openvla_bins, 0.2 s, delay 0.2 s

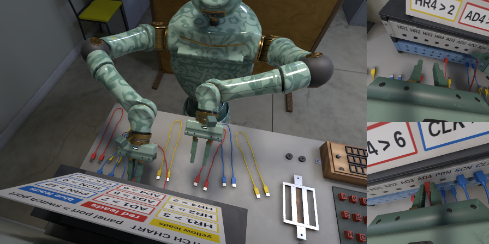R -154 180 667, -15 98 11, -97 -17 16, 14. L 48 119 666, -17 98 10, -97 -18 15, 27. Base. Camera 805, -2 -57 -82

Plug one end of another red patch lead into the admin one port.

128 128 128 128 128 128 72 128 128 128 128 128 128 62 128 128 128
